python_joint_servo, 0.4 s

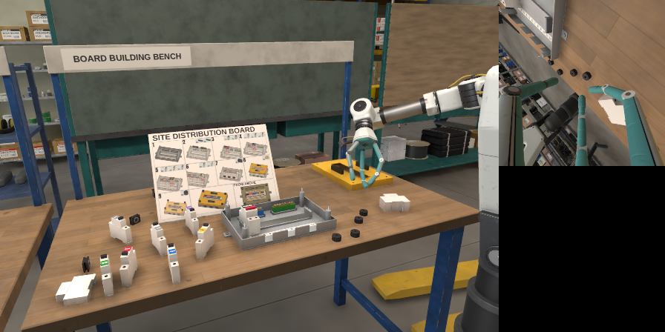R joints 83 49 -102 78 -49 88 -59, 452 -144 94, -51 50 -70, -28 -87 -41, 46, tips 0 -61 200, 19 11 200, -5 3 199. Torso joints 380. Base. Camera -191 760 497, 79 -53 -30, -57 -82 -3
arm.servo_j([1.452, 0.856, -1.776, 1.361, -0.853, 1.528, -1.033])
arm.gripper.move(0.046)
arm.move_thumb(0.000, -0.061, 0.200)
arm.move_index(0.019, 0.011, 0.200)
arm.move_middle(-0.005, 0.003, 0.199)
torso.move(0.380)
base.move(0.000, 0.000, 0.000)

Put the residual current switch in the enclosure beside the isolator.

arm.servo_j([1.431, 0.920, -1.910, 1.188, -0.805, 1.749, -0.840])
arm.gripper.move(0.047)
arm.move_index(0.020, 0.011, 0.200)
arm.move_middle(-0.004, 0.003, 0.199)
